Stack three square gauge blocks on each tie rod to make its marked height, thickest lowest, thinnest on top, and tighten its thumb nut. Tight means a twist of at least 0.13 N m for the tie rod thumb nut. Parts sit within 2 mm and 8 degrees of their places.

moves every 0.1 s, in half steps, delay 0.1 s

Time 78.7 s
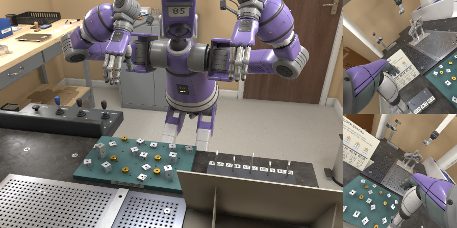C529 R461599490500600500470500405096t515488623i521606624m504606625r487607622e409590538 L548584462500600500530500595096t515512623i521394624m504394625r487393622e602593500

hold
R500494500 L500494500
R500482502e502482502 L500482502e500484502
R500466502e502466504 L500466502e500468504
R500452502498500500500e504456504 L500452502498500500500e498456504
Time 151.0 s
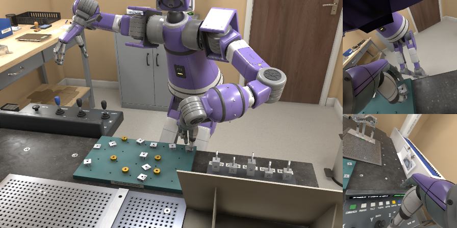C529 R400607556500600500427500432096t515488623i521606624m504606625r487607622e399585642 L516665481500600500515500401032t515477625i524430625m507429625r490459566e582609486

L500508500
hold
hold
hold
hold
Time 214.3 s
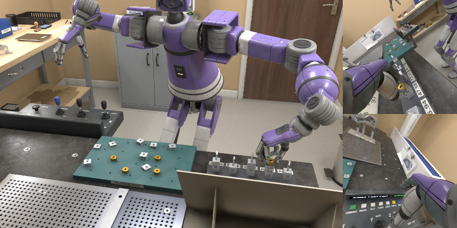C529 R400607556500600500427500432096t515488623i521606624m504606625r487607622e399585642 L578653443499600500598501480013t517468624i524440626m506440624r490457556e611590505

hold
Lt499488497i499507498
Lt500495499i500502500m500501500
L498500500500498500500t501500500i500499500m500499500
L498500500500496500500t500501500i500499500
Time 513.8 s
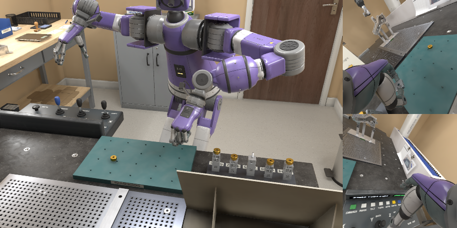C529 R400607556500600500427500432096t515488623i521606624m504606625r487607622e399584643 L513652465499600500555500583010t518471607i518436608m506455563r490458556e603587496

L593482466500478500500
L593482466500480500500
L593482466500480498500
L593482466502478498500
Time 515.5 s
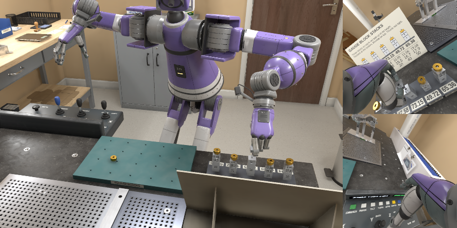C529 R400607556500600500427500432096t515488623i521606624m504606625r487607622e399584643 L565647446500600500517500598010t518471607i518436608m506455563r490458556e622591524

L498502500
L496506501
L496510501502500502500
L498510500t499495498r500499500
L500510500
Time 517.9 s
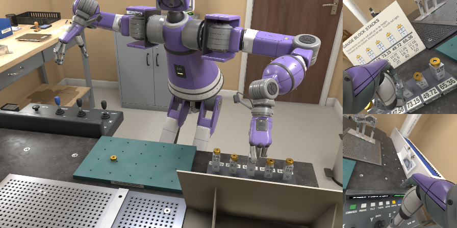C529 R400607556500600500427500432096t515488623i521606624m504606625r487607622e399584643 L565654446499600501517499598010t517471607i518436608m506455563r490457556e621591523

L500498500t500502500i500498500
L500488500t500503500i500498500
L500476500t500503500i500498500
L500460500t499504500i499495500m500501502r500501502
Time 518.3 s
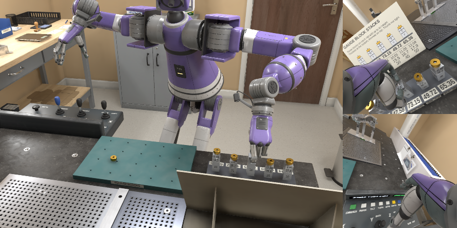C529 R400607556500600500427500432096t515488623i521606624m504606625r487607622e399584643 L564652446499600501517499598015t517474607i517434608m506455563r490457556e622591523

L500448500t500503500m500501506r500501505
L500456500r500501505
L500472500m500500506r500501505
L500488500m500500506r500501505
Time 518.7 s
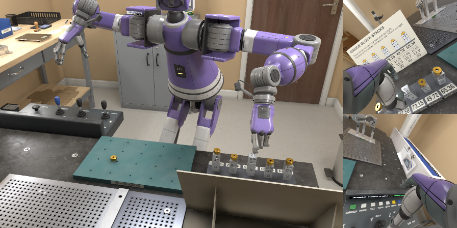C529 R400607556500600500427500432096t515488623i521606624m504606625r487607622e399584643 L565643446499600501517499598019t517477607i517429608m506456569r490458561e622590524

L500496500r500502504
Lr500501503
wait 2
Lt501502504i500497506m500500505
Lt501511513i501486514m499495523
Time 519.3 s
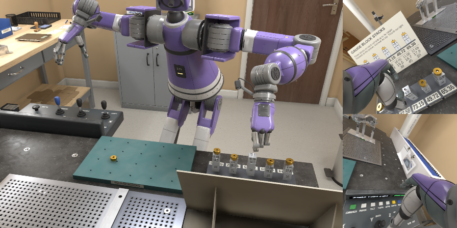C529 R400607556500600500427500432096t515488623i521606624m504606625r487607622e399584643 L565642446499600501517499598020t517477607i517428609m506457575r490460566e622590524

Lt501523517i503474516m498472544
Lt499529512i504471509m498448544
Lt498523504i505483503m498449527
Li505494500m503462508
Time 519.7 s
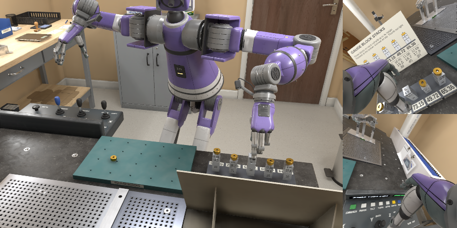C529 R400607556500600500427500432096t515488623i521606624m504606625r487607622e399584643 L565642446499600501517499598086t517506624i520397625m504412625r490459566e622590524

Lt498506499i503497500m502481501
Lm502491500
hold
L498500500t500493502i500502501m500503500
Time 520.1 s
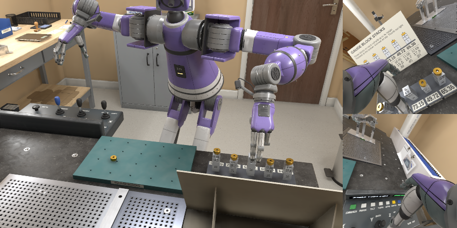C529 R400607556500600500427500432096t515488623i521606624m504606625r487607622e399584643 L565642446499600501517499598096t515512623i523396625m506394625r490459566e622590524

L490500502t500487502i500507501m500509500
L477502505t500485501i500511500m500512500
L455504508500502500500t500489500i500511500m500511500
L433504510t500492499i501509499m500512500
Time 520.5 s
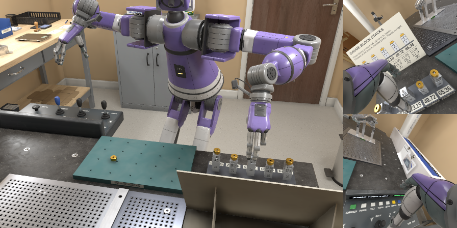C529 R400607556500600500427500432096t515488623i521606624m504606625r487607622e399584643 L559643447499600501518499598076t515497625i523407626m506405625r490459566e621590521

L413506515500504500500t500490500i501511500m500512500
L399506518t500487500i500512500m500512500
L398508520500502500500t500488500i500512500m500512500
L394508521498504500500t500490500i500512500m500512500
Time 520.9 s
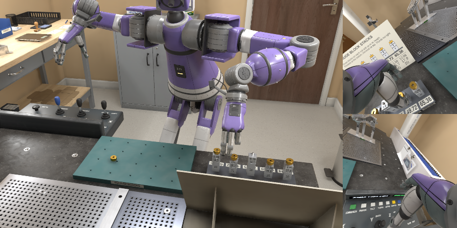C529 R400607556500600500427500432096t515488623i521606624m504606625r487607622e399584642 L538644451500600501520499598049t515484625i524421625m506420626r490459566e612588507

L396508518t500491500i500512500m500512500e432484423
L394506519500504500500t500499500i500501500m500501500
L394504519500504500500t501494499i499503500m500503499r500500498
L394508521500504500500t500498500i500502500m500503500r500500501
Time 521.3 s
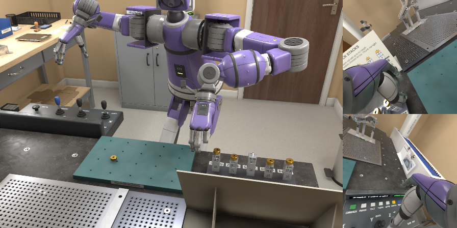C529 R400607556500600500427500432096t515488623i521606624m504606625r487607622e399584643 L515646456500600500523500597035t515478625i524428626m506428625r490459565e595585490

L394508519500504500500t500497499m500503499r500500501e401494441
L396508518500504500500t500494499i500505499m500504499r500500499e397494450
L394506521t500499500i500501500m500501500r500501500e391494458
L394508521500504500500t500496500i500502500m500502500r500500499e393500468
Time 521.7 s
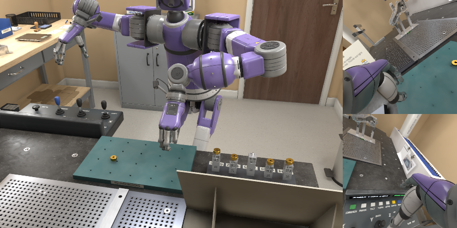C529 R400607556500600500427500432096t515488623i521606624m504606625r487607622e399584642 L491647460500600501525499597024t515472624i523433625m506432624r490460565e572584479

L396508518498504500500t500502500i500499500m500499500r500500501e395504478
L396512518498504500500t500502500m501500500e395508486
L396518520i500499500e396514494
L400522519500502502500e400516501
